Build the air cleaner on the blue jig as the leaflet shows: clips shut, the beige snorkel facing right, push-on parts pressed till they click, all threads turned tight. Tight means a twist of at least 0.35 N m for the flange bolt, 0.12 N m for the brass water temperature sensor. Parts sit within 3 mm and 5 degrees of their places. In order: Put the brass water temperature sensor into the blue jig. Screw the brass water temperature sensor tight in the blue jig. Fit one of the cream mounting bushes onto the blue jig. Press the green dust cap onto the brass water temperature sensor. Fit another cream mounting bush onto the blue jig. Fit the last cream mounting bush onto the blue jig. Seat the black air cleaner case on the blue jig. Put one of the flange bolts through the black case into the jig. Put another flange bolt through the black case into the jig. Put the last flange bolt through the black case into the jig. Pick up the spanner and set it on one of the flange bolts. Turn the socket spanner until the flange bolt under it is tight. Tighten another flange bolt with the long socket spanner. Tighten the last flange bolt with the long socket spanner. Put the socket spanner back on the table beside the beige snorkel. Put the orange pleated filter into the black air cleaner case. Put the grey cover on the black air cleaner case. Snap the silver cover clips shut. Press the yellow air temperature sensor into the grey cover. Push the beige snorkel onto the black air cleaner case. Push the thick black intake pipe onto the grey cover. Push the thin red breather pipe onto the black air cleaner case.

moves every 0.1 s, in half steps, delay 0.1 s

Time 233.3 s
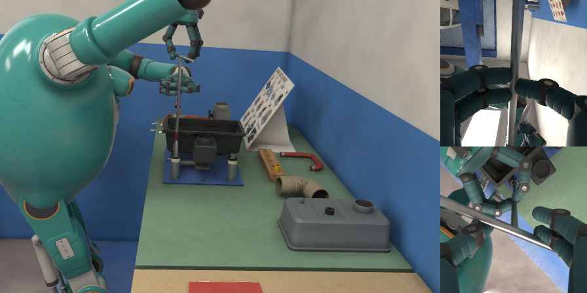C518 R475544586499600500584501446042t500470646i512528647m488530647e485497513 L474569584506500400600500506001t500510628i512491630m488491630e423573699

R500494500499466499500t500503499m500493498e500500503
R500488500500438500500
R500470500500454500500t500502499
R503456497499482501500t500499500m500501500
R515442487t500496501m500506501
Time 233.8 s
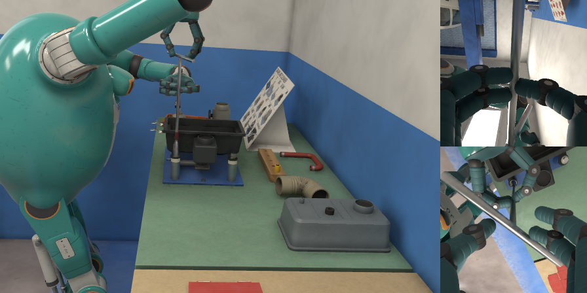C518 R475541586499600500597501474038t500472645i512530647m488524645e485497513 L474569583506500400600500506001t500510628i512491630m488491630e423573699

R535442472m500507502
R558470450
R576500434e493516444
R584516428t500499500e485512437
R584516431m500501500e486512445
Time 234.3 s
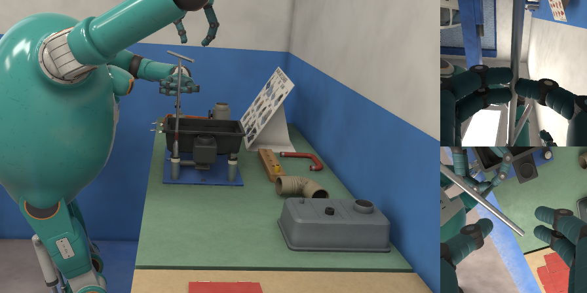C518 R487531576499600500597501475045t500469646i512530647m488530647e483497506 L474569584506500400600500506001t500510628i512491630m488492630e423573699

R584518431e490520452
R584518428
R586516427500500497500
R584518428
R583516430
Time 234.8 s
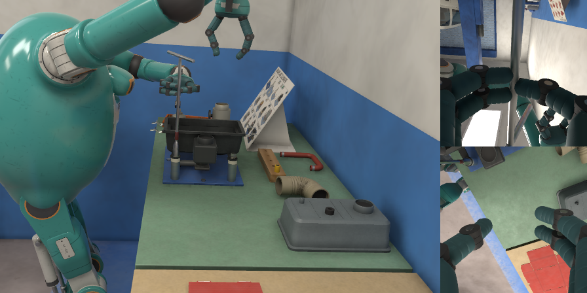C518 R508535558499600500597501475046t500468646i512531647m488531647e481503493 L474569584506500400600500506001t500510628i512491630m488492630e423573699

R577516435
R550510459
hold
hold
hold
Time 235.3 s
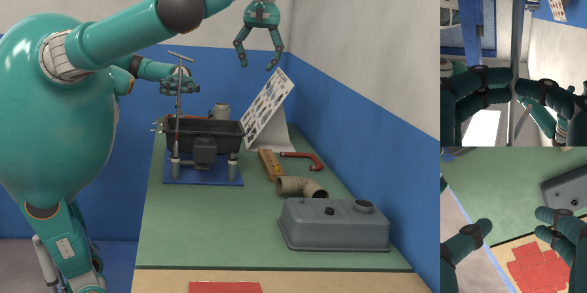C518 R526539543499600500597501475046t500468646i512531647m488531647e481507490 L474569583506500400600501506001t500510628i512491630m488492630e423573699

hold
hold
R510500504500532500500t500503499i500498499m500497499 L500462500
R520500508500566500500t500512497i500491498m500491498e505490515 L504426501
R523498508500580500500t500505499i500496499m500496499e505486518 L526412502
